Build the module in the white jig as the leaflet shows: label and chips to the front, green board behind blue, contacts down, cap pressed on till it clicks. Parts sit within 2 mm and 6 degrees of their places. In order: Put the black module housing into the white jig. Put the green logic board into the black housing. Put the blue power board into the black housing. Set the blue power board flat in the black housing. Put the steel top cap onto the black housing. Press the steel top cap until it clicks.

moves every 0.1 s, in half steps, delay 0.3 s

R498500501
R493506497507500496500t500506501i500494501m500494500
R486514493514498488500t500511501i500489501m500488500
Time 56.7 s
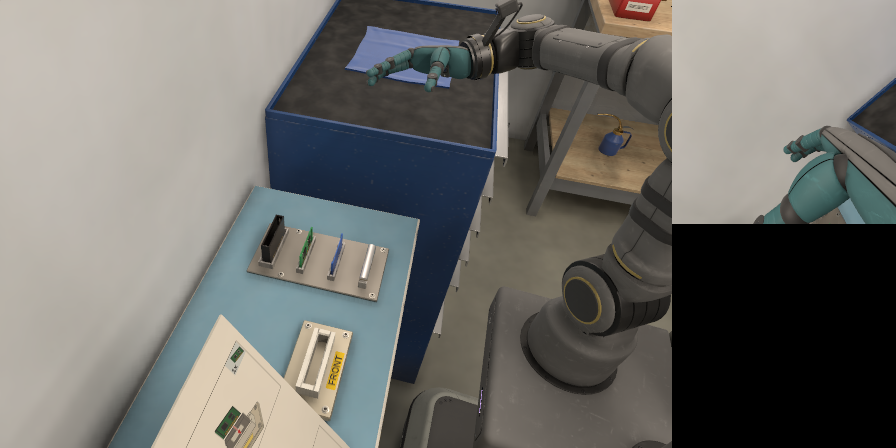C547 R525589404436510424426522564080t513490603i518589604m503590605e598568349

R473528482529498478500t500511501i500488501m500488500
R458542473542496466500t500512500i500489500m500488500
R448552465554496459500t500511500i500490500m500489500
R443556462559496455500t500511500i500494500m500496500
R441558460561496454500t500502500i500499500m500499500
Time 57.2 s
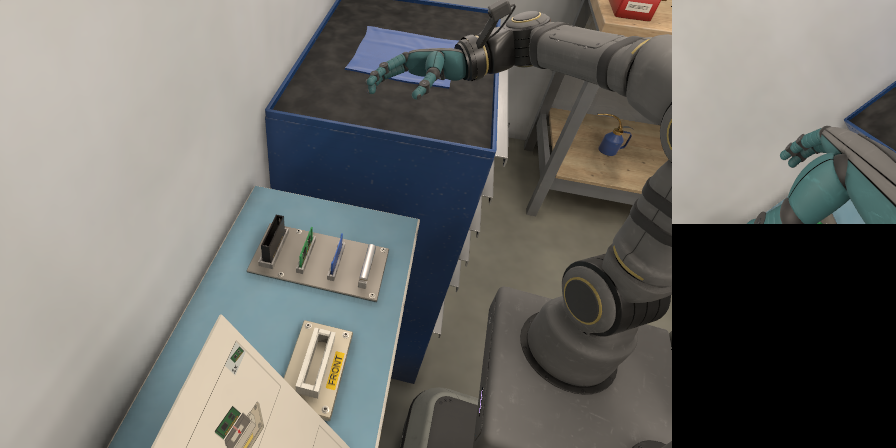C547 R522592402438522425427521566065t513500605i518577606m503578605e598567348

R441558460561496454500t500502500i500498500m500499500
R441560460561496454500t501516498i500489499m500493499
R440562461562494456500t500501500i500498500m500497500
R438564465561490458500t500508499i500494499m500496499
R434564470561484461500t500492500i500505500m500501500
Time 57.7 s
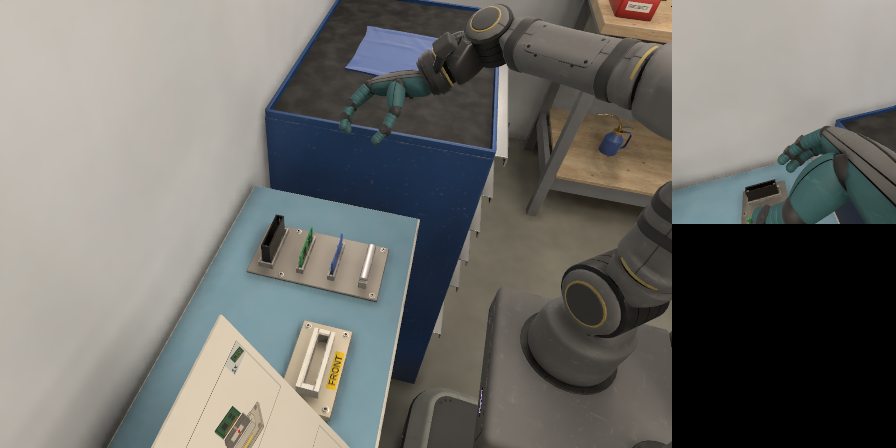C547 R511606394455568442431515571048t513510605i518570606m503571605e598568342

R431566477560478464500
R429566481560472467500
R428568486559466470500
R426570490559460472500
R425572496557458473500
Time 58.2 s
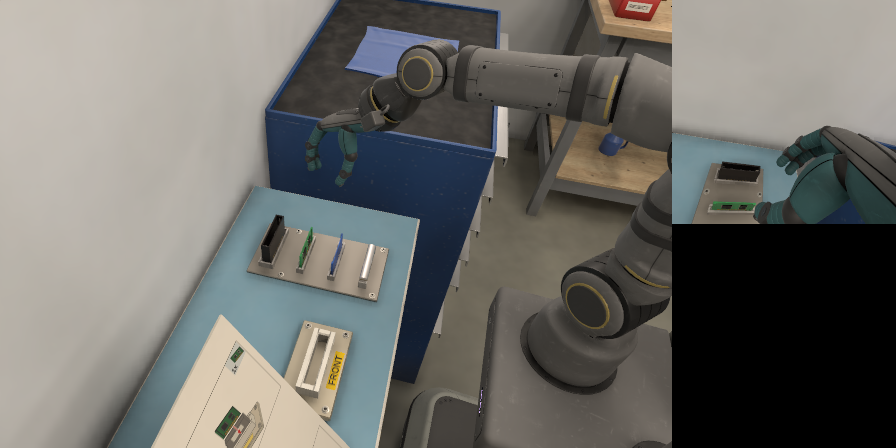C547 R499621388484596477427504568043t513512604i518568605m503568605e595568343

R423574497557456473500
R426576497554458473500
R428578498554458473500
R444574499543466478500
R465564502529478485500
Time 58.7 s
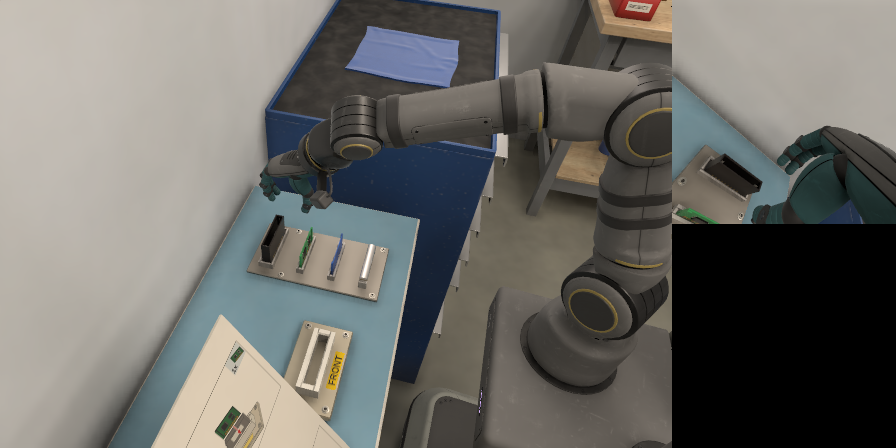C547 R483636388505598517410497543046t513510604i518569605m503568605e583570357

R485544503514490493500
R498524504506496498500
hold
hold
hold
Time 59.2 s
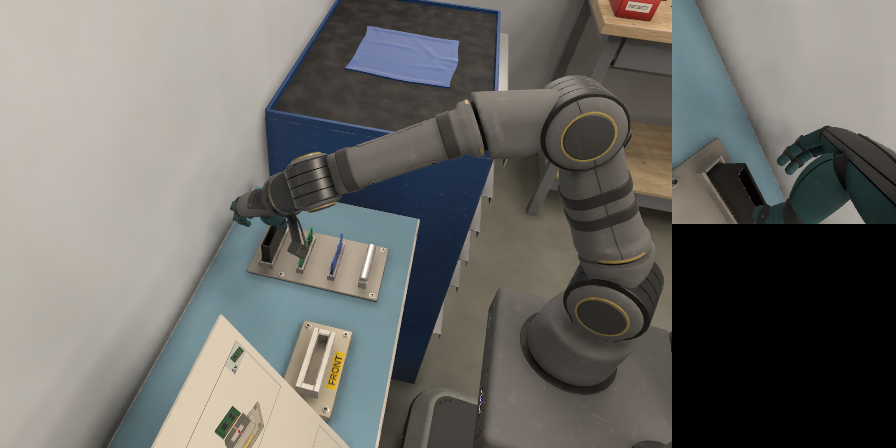C547 R474648388511590542403500525046t513510604i518569605m503568605e569577363

hold
hold
hold
R501498504
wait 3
R500500500t500502500i500499500
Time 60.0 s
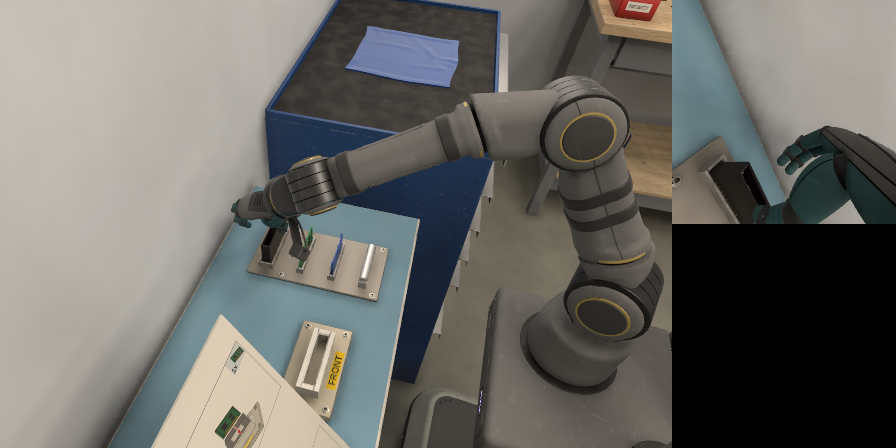C547 R474649388511590542403500525046t513510604i518569605m503568605e569577363

R503506501t500506500i500495500m500496500e500502507
R506514501
R509526503i500495500m500496500
R511532502t500504500i500495500m500496500
R511532502i500495500m500496500
R508526502t499503500i500495500m500496500
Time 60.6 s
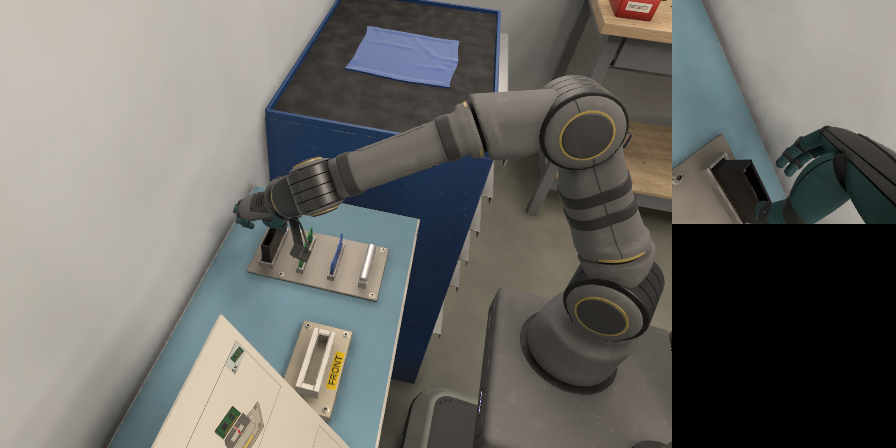C547 R475650388510590542403500525038t513514604i518565605m503565605e569577363

R506516501t499503500i500495500m500496500
Rt500503500i500495500m500496500
Rt500504500i500495500m500496500
Ri500495500m500496500
Rt500504500i500495500m500496500
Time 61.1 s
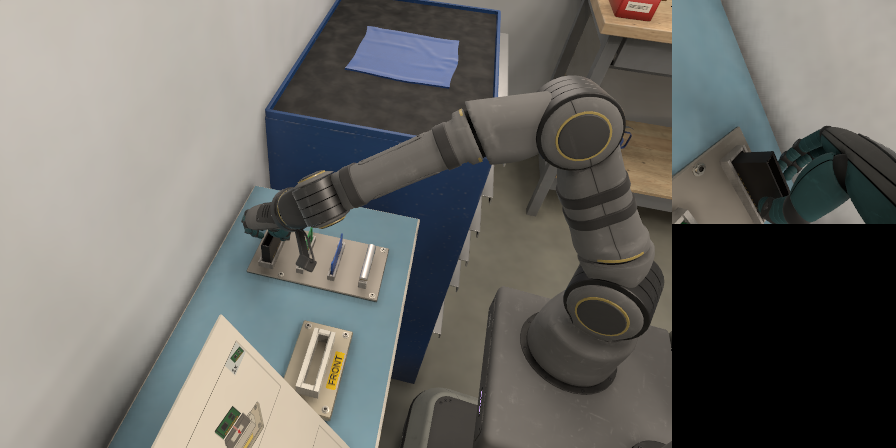C547 R477656389511590542403500525027t513519604i518557605m503559605e568578364

Rt500504500i500495500m500496500
Rt500504500i500495500m500496500
Rt500504500i500495500m500496500
Rt500499500i500499500m500496500
R501498502m500496500
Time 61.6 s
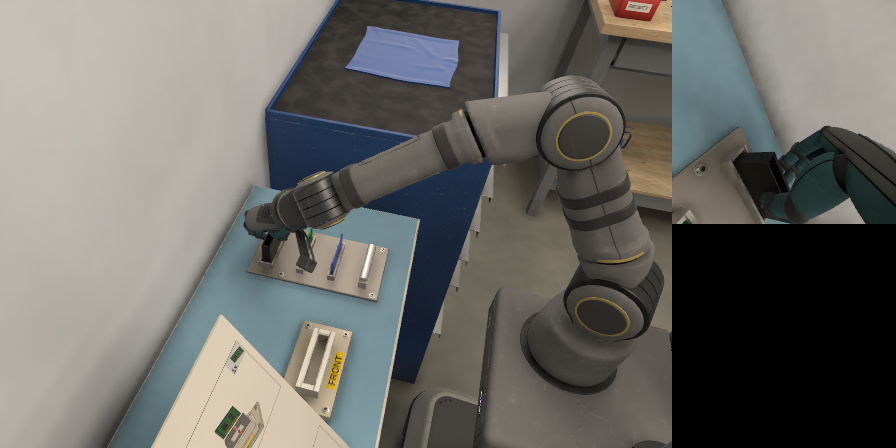C547 R477656389511590542403500525016t513524604i518550605m504553605e568578364

R501490502m500496500
R501478502m500496500
R500450500t500501500i500498500m500499500
R501430497502496499500t500509498i500494498m500499499
R507428488501478497500t501517495i499489496m500497498
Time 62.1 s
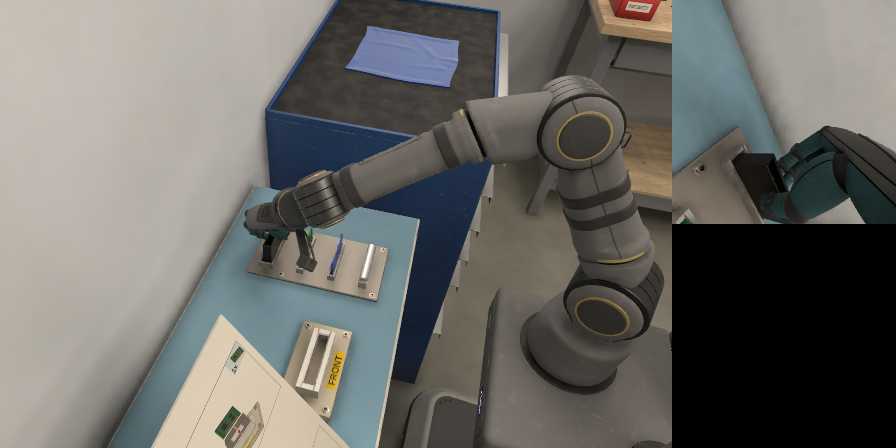C547 R477655389511590542403500525014t513522604i518549606m504548605e568578363

R512446475499458496500t502522493i499487494m500494497
R519470463498440494500t502520493
R521484457500430493500i499487495m501493497
R523492453500424493500e549490515
R523496453500422493500e546498536
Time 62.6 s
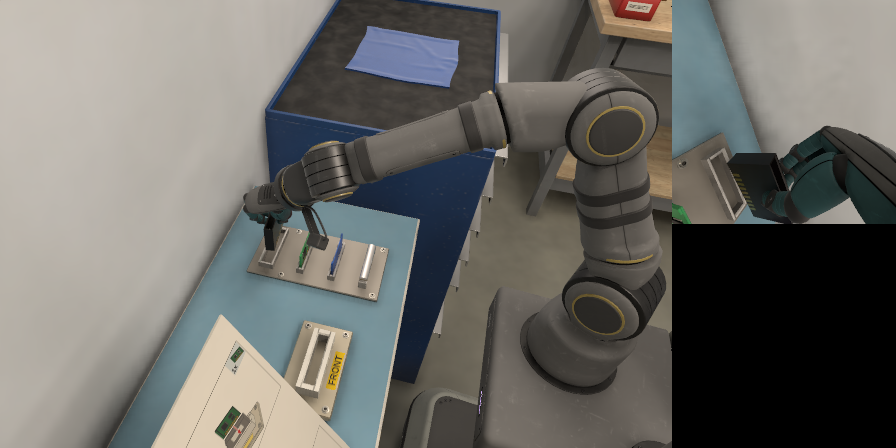C547 R478643386506590544401501510010t512525604i518547605m503548605e574574362

R523496453498420494500
R522494454498420494500
R522492454498420494500
R522490454498422494500
R523492455498422494500
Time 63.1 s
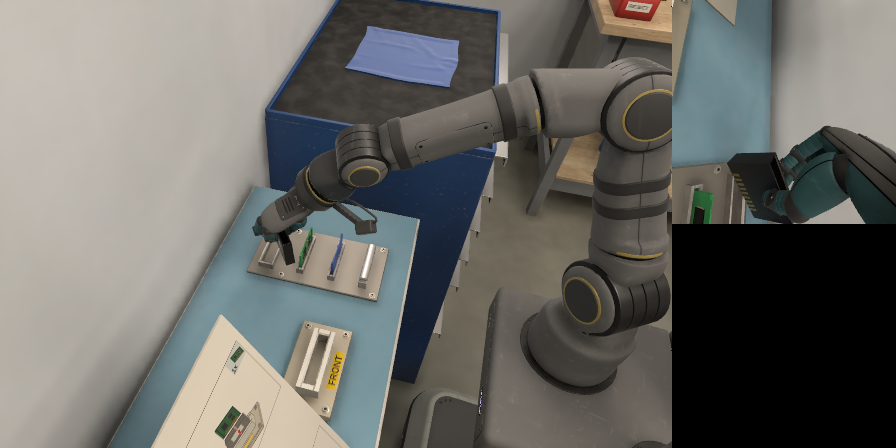C547 R482642376487590542410507457009t513525604i517547606m504548605e584572365

R523492455498420494500
R521496457498420494500
R521498457497420495500
R520500458497422495500
R520502458495422496500
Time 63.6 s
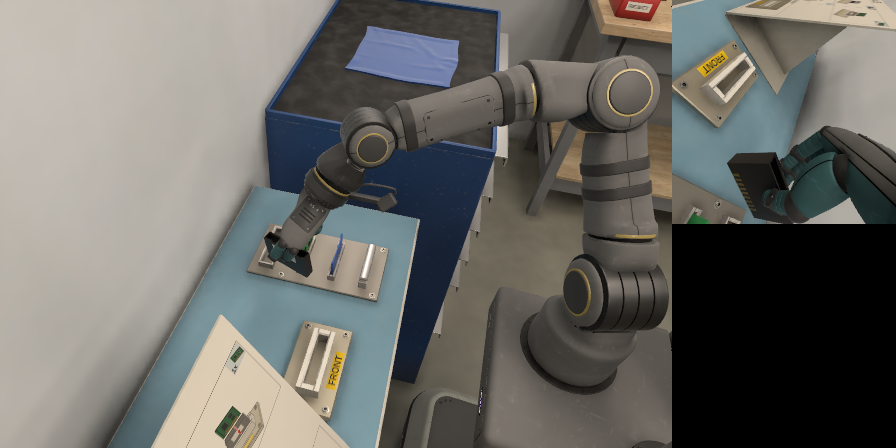C547 R486640365469591529448510415009t513526604i517547606m504548605e589581384

R518504459495422496500
R517506457493422497500
R515506458494420499500
R515508458493422500500
R516508460493422500500
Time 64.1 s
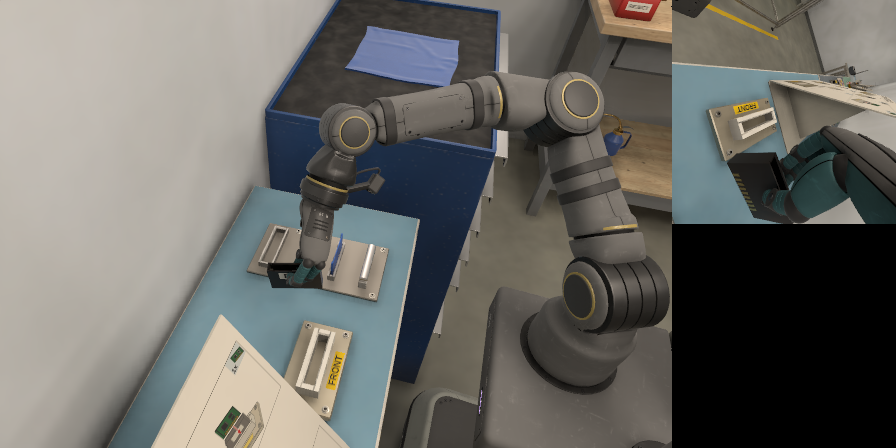C547 R490640356461592506504508400009t513526604i517547606m504548605e582594396

R516508460492422498500
R515506458493422497500
R512506458494422499500
R512508458494422499500
R514508459494424499500e429532456
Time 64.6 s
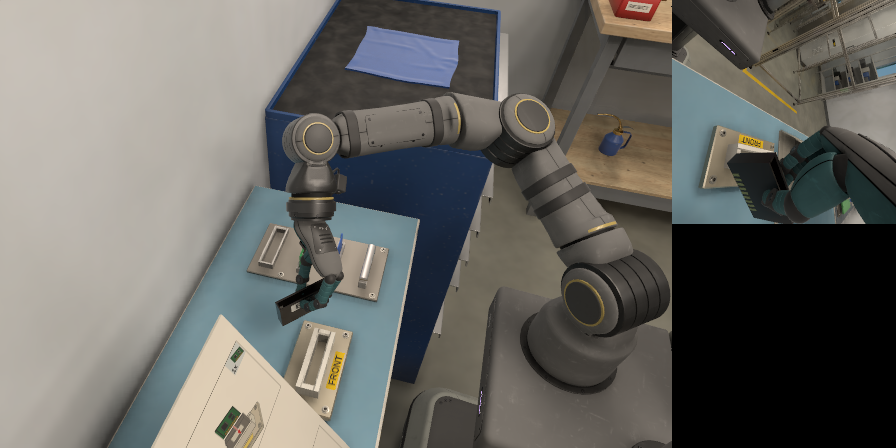C547 R494642346466592480558503418009t513526604i517548606m504548605e569604396

R512510461494428499500
R510512464494436499500
R508518476497456499500
R504520488
R503516498t503519494i500486494m499492496
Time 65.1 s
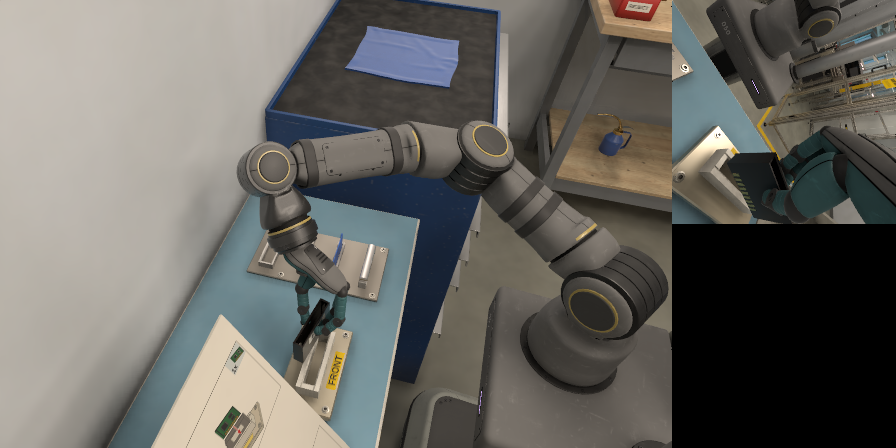C547 R497643337483591461592500461009t513526604i517548606m504548605e554611388

hold
hold
hold
hold
R500500500496498501500t502520493i498488495m501494497
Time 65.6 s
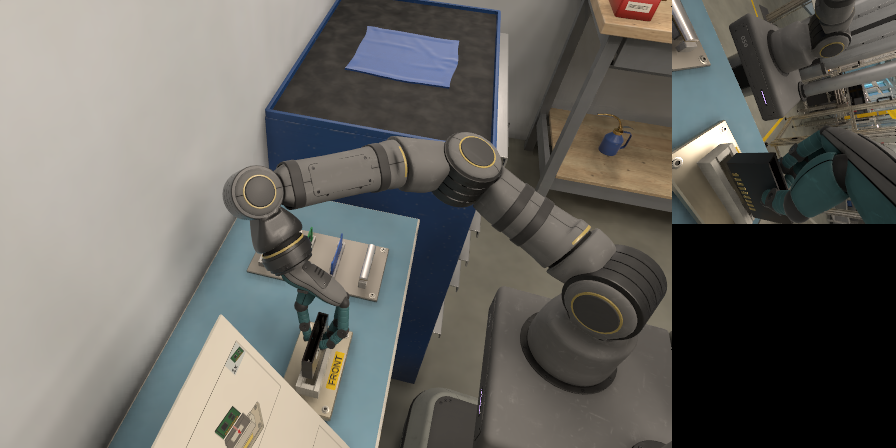C547 R498647334490590458597500475009t513525604i519547605m503547605e549613384

R502504499491498501500
R503508501491498501500
R503512501
R503512501
R502514499
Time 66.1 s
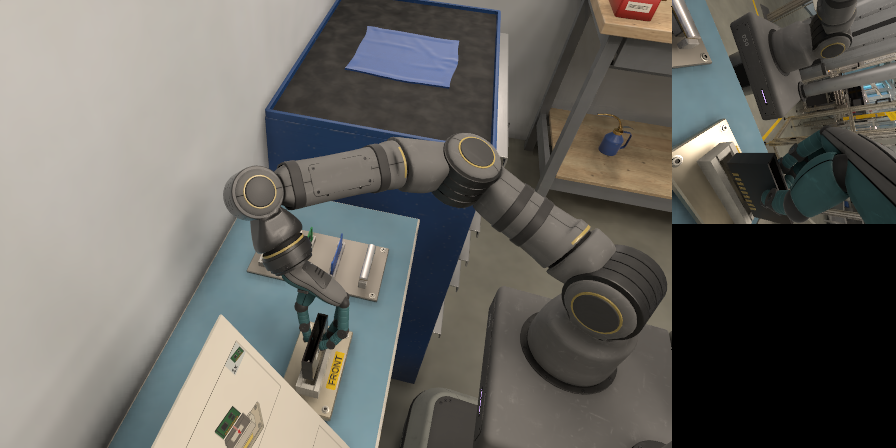C547 R498647334490589456597499476009t513525604i518547605m503547605e550614385

R500514500
R500514500
R501514502
R501514502
R501514502
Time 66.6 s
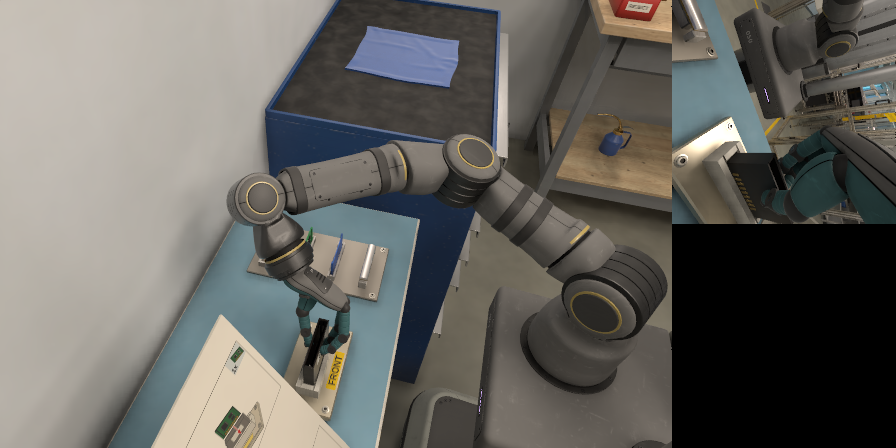C547 R499650334489588454597499476009t513525604i518547605m503547605e550615386

R500514500
R500510500
hold
R501502502
hold
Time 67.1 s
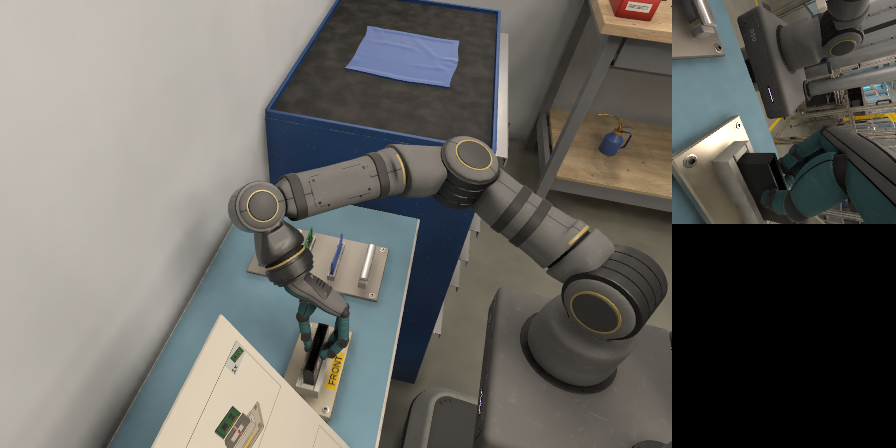C547 R499653334490588454597499476009t513525604i518547605m503547605e550617387

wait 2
Rt501511497i499493497m501496498
R500500500t500501500i500499500m500499500
Rt500499500i500501500m500501500
R500494500t500499500i500502500m499502500
R499472503t500499500i500502500m500502500
R499448503500502500500t500498500i500503500m500503500
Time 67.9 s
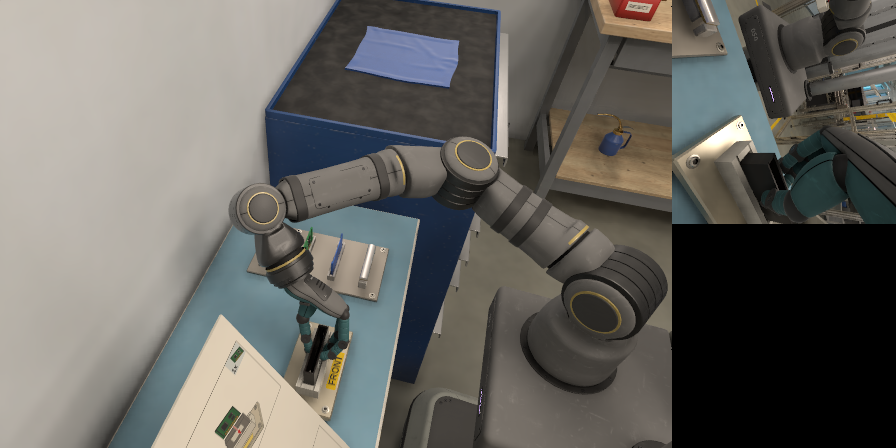C547 R499654334490588454597499476011t513524605i518547606m503548605e550617387

R497438509503516501500t500493500i500510500m500509500
R495442518506534498500t500492500i500512500m500511500
R491460530511554498500t500495500
R488476535513568498500t500499500e551472536
R487488538516576499500
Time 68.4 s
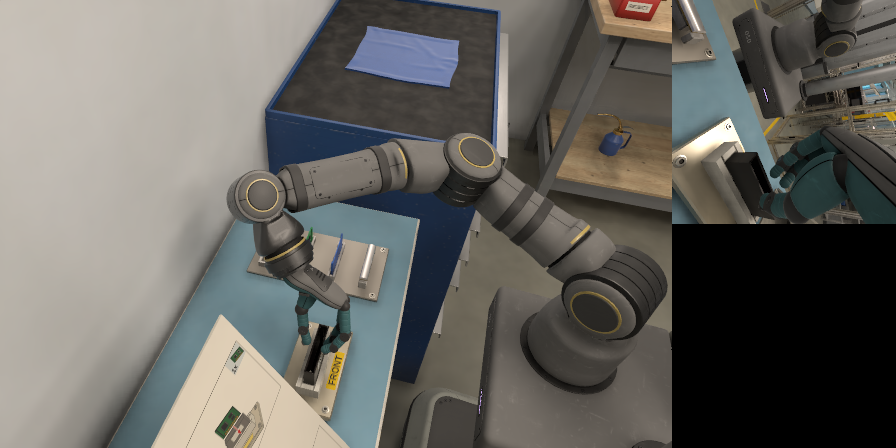C547 R498648334489589455597499474019t513521605i518552606m503552605e550614386

R485490539516578499500i499500500m501501500
R485490539516578499500
R484492540515578497500
R483494538516578499500
R483494538516578499500
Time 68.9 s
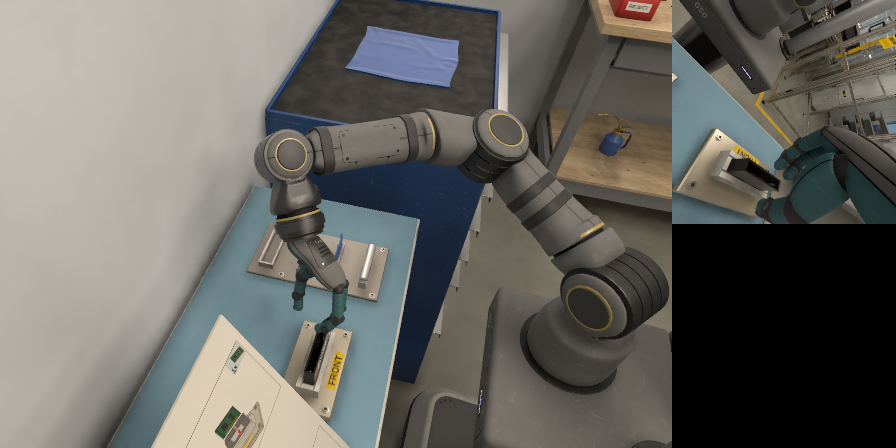C547 R495642341472592474574503433032t513517605i518562606m503561605e561607392

R483492538516578499500
R483492538514576500500
R483494538514576500500e541450479
R484496540513576501500
R486498541509578503500
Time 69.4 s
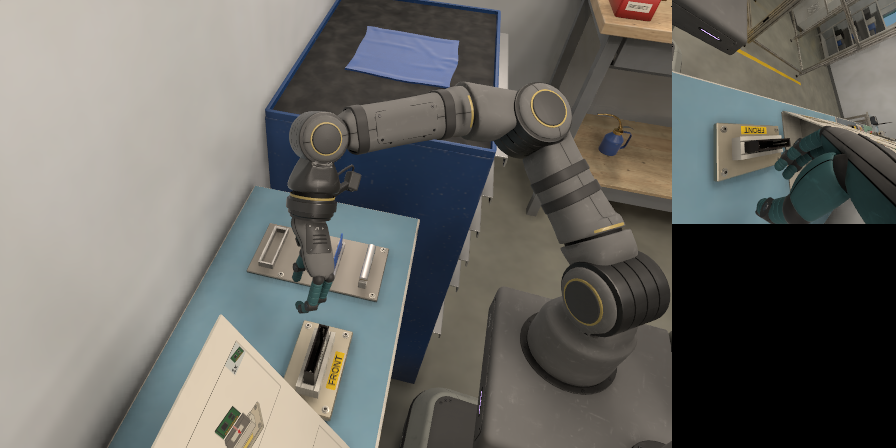C547 R491641351467594503526513404032t513517605i517562606m504562605e573597394

R489500541506578505500
R495504542504578509500
R498508543502578513500
R501512545498576518500
R503514544496576519500
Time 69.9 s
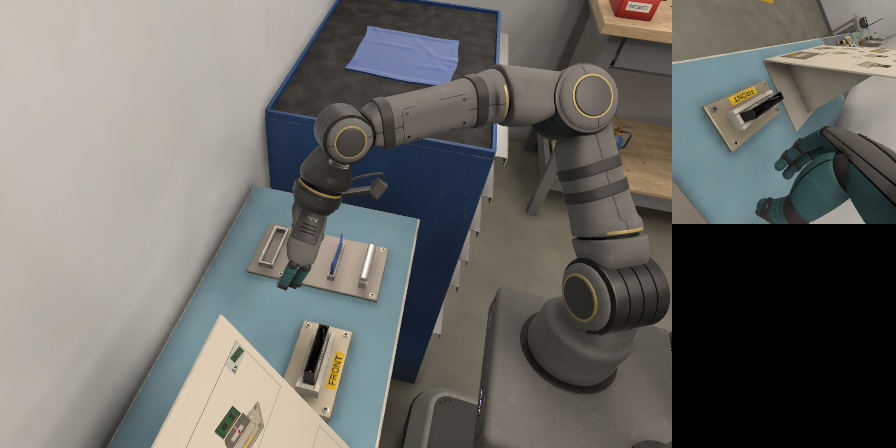C547 R488640360475593528471521407032t513517605i517562606m504562605e581586388

R504514545495576521500
R504516545495576521500
R504516545496576519500
R505518547496578519500
R505514547496578519500
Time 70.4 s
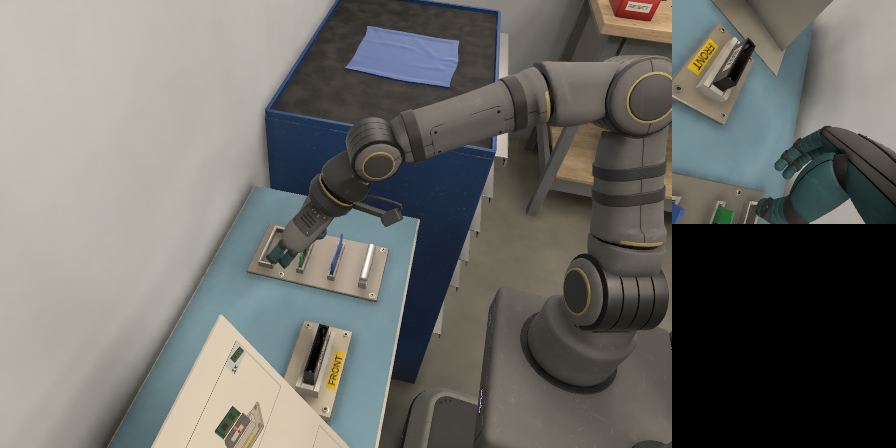C547 R489643369484591539423513437032t513517605i517562606m504562605e590574374

R505512547496576522500
R506510544496576522500
R505516543496572519500
R501522533498554516500
R497528521500532510500
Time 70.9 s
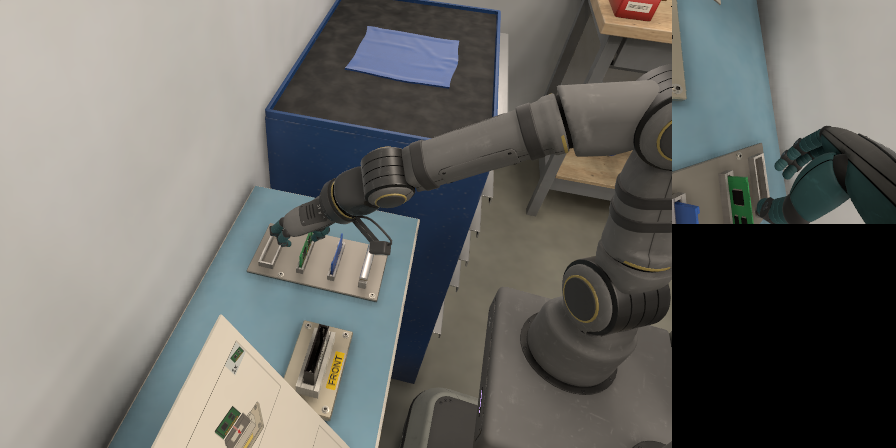C547 R490646379494591542401499489032t513517605i517562606m504562605e588569353

R498524508
R499514503501504502500
hold
hold
hold
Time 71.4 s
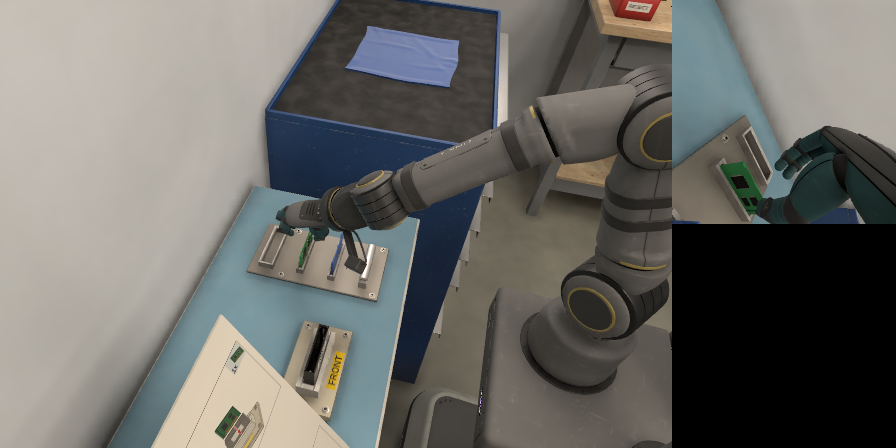C547 R491651385500591541404489524032t513517605i517562606m504562605e584570355

R500504500t500504500i500496500m500497500
R500510500t500506500i500493500m500495500
R500520500500502500500t500506500
R500526500t500505500i500493500m500495500
R500526500t500505500i500493500m500495500
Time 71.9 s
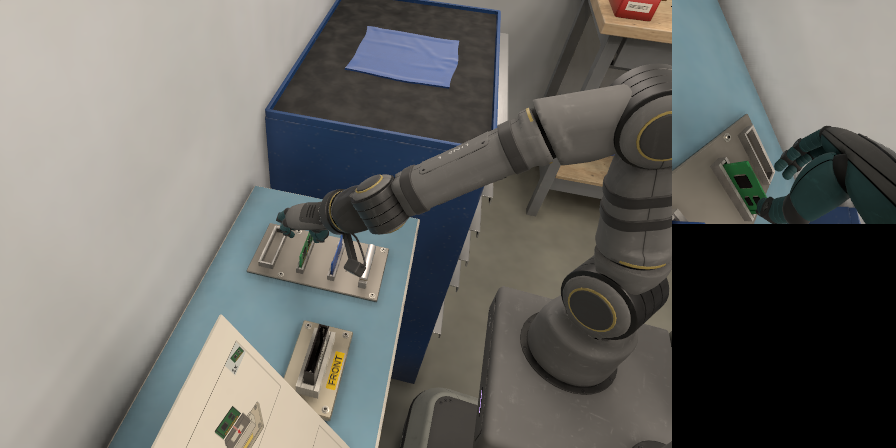C547 R491652385499591542404488524029t513518605i517560606m504560605e584570356

R500520500t500505500i500493500m500495500
R500512500502500499500t500505500i500493500m500495500
Rt500505500i500493500m500495500
Rt500505500i500493499m500495500
Rt500505500m500495500
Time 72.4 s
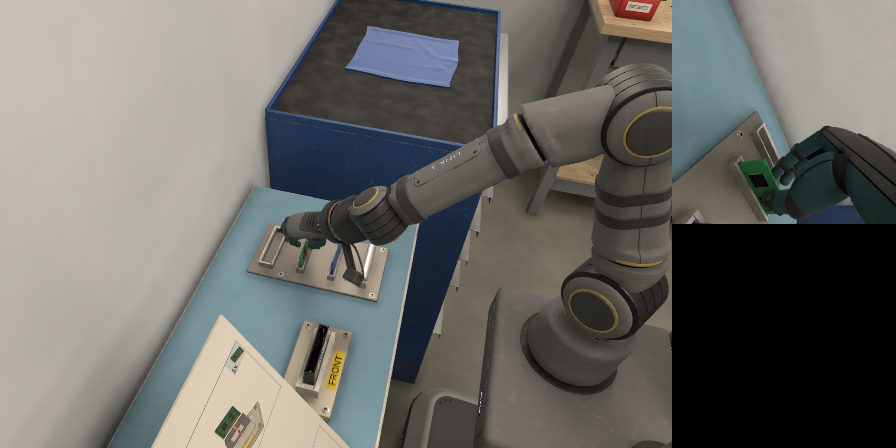C547 R491656385500591542404488525012t513526605i517549606m504553605e582571358

Rt500506500m500495500
Rt500501500m500495500
Rt500507498i500495498m500499499
Rt501516493i499488495m500497497
Rt503526488i498483492m500494496
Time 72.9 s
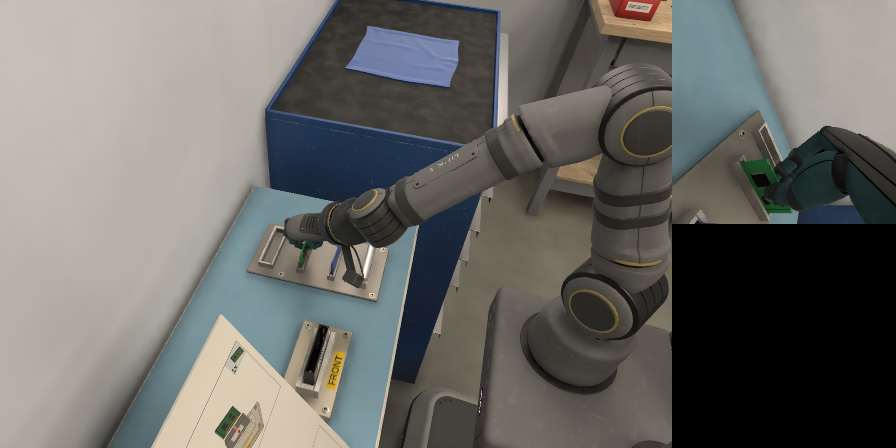C547 R491657385500591542404489525001t513531605i518544606m504546606e581571358

R501498502t503527487i498481491m500492496
R501490502
R501476502i497481490
R500450500
R500428493t504526487i498481490
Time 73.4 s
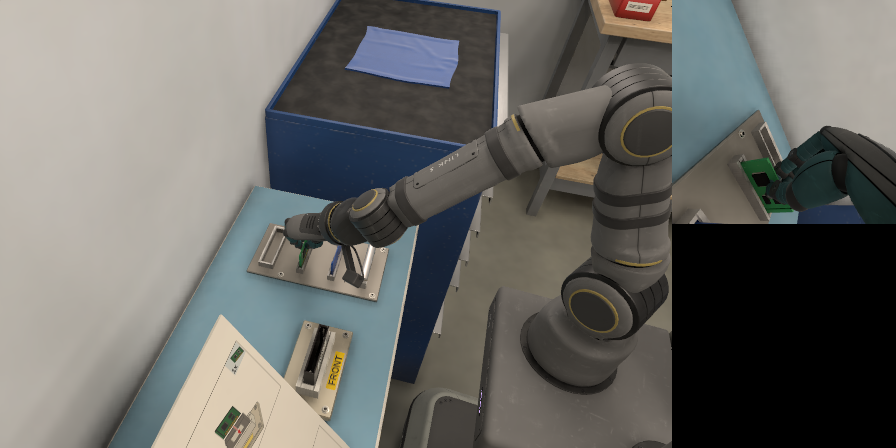C547 R491657385500591542404489525000t513533604i518543606m503545605e581571358

R501426463
R505442429499500498500
R509462395
R511476377
R512482368
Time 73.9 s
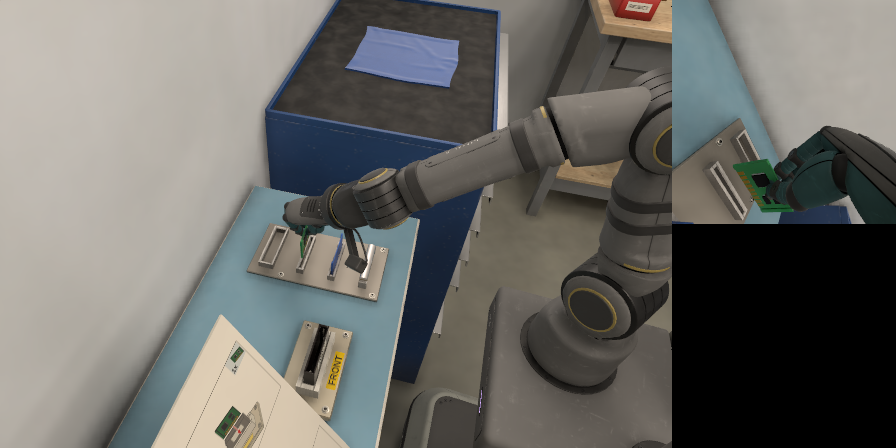C547 R492645382500591542404488525000t512533605i518542605m503544605e586569352

R511486367
R511484367
R511486370
R511488377
R509494392
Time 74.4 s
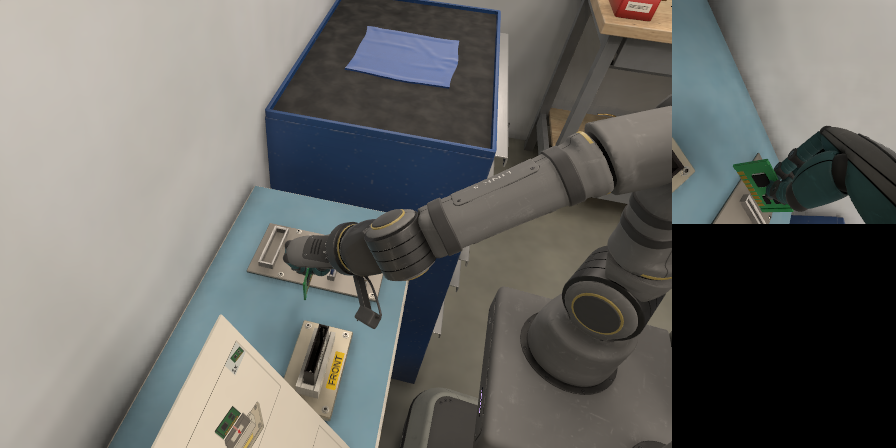C547 R494640356501591542404489525000t512533605i518542605m503544605e591568344

R506504426
R501514463
R499514488
hold
hold
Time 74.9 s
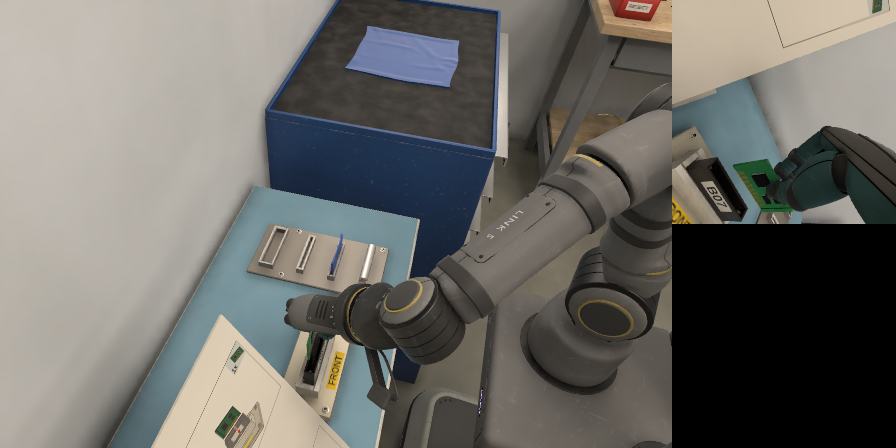C547 R496639333501591542404489525000t512533605i518542605m503544605e585569345

hold
R501502504
R502504503499504503500
R504508502501508504500
R506512501500510507500
R504512502
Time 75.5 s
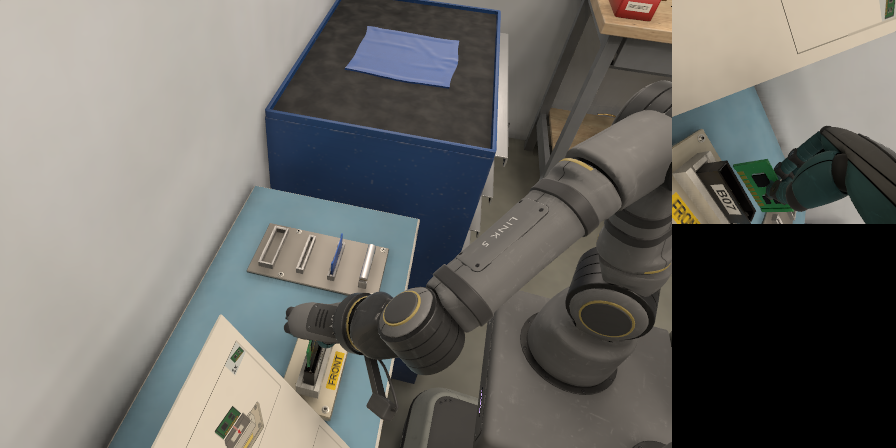C547 R496641332501591542404489525000t512533605i518542605m503544605e583569346

R503510501
R498508501
R495510503
R495510503e483506514
R497512502e485506513
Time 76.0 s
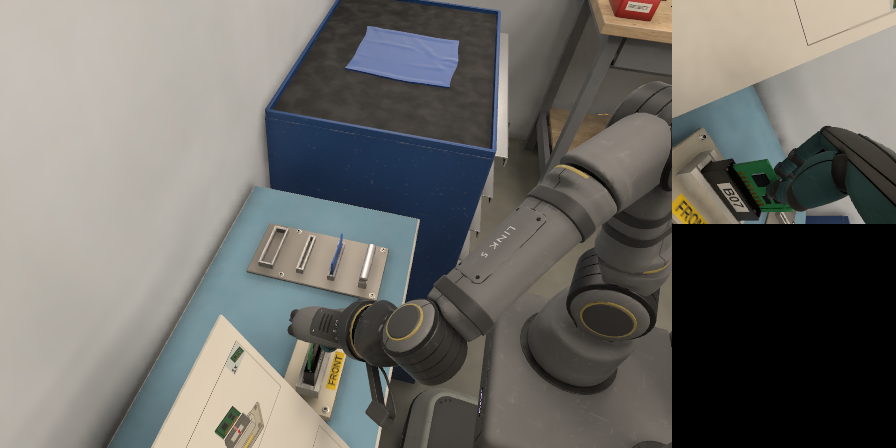C547 R497643332500591542406486530000t512533605i518542605m503544605e582569347

R498512501e487504509
R501514502
R501512502
R503514501
R501514502
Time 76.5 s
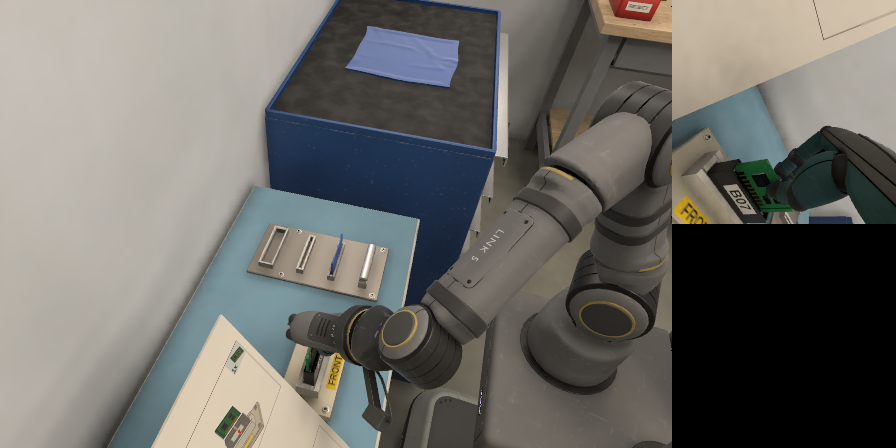C547 R496645332500591542406486530000t512533605i518542605m503544605e579570349

R501514502
R499510503
hold
hold
hold
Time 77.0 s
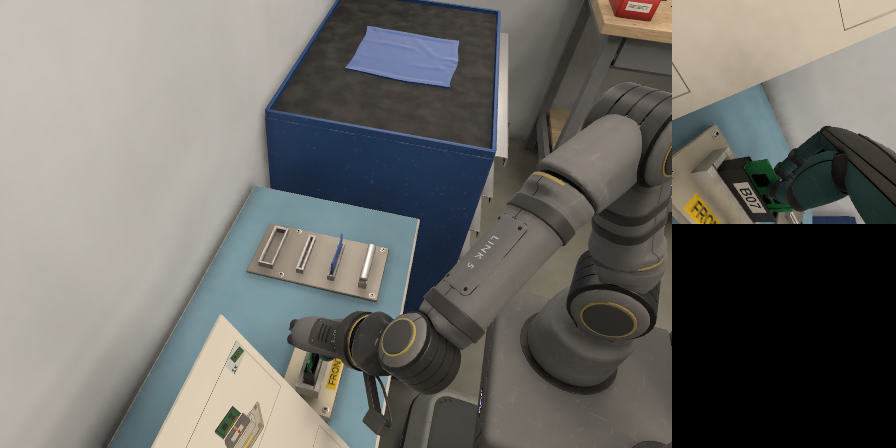C547 R497649332500591542405486530000t512533605i518542605m503544605e578571349

R500502500t503518493i498487494m501496498
Rt501504499i500497499m500499500
R499500503t500499500i499501500m500501500
R499494503t499499500i498502500m499501500
R500474507t499499500i499502500m500502500
R502456518499502498500t500498500i500502500m500503500
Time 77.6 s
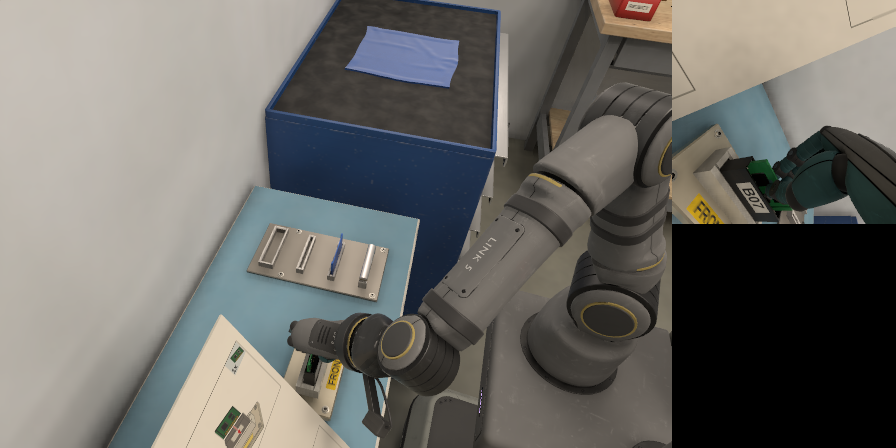C547 R497649332500591542406486530000t513532605i520542605m504545605e577571349

R508460555498504497500t500494499i500510500m500507500
R514478595497504492500t500489499i500514499m500512500
R519498627496504491500t500488500i499515500m500513500
R521508638496502491500t500491500
R523512641498498494500
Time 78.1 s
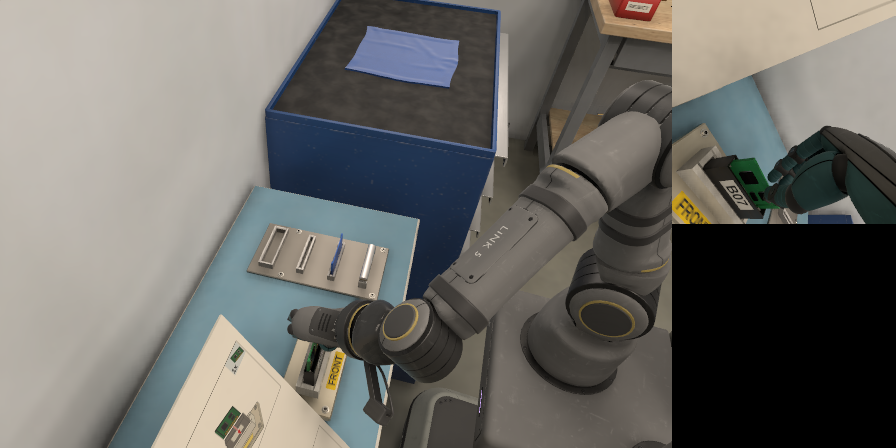C547 R497644335501591542406487530006t513529605i518546606m503549605e582569347

R525516640499494496500i500502500
R526518637501490497500
R525520630502490499500
R519528599502492499500
R512532560501494502500
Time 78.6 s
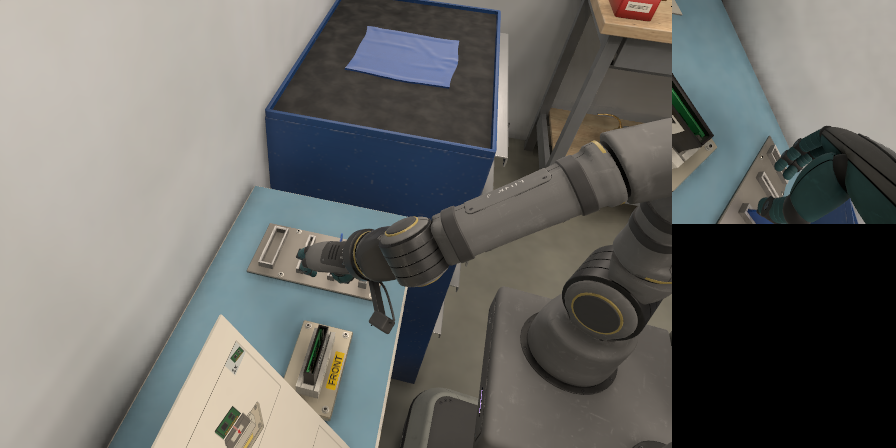C547 R501645362506592540405493531031t512518604i517561606m503562605e594568341

R505526525
R501514509
R499504503500500500500
hold
hold
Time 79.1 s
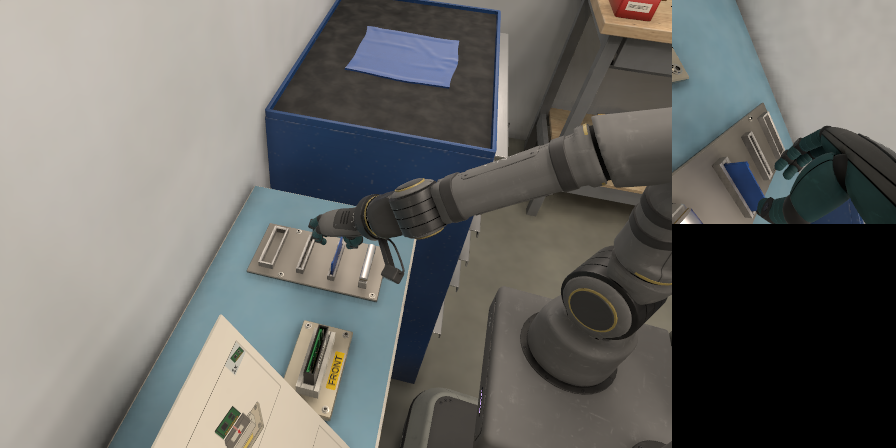C547 R505651381504591541403493525032t512517604i518562606m503562605e594568342

hold
hold
R498504501t500505500i500494500m500495500
R498510501
R499520503t500505500i500494500m500495500
R499526503t500505500i500494500m500495500
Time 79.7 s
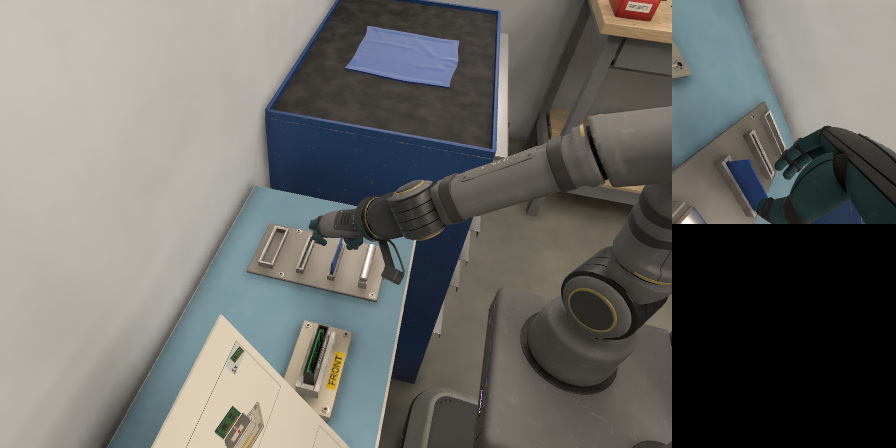C547 R505651381504591541403493525032t512517604i518562606m503562605e594568343

R499524503t500504500i500494500m500495500
R498518501t500504500i500494500m500495500
R500510500t500504500i500493500m500495500
Rt500504500i500494500m500495500
Rt500504500i500493500m500495500
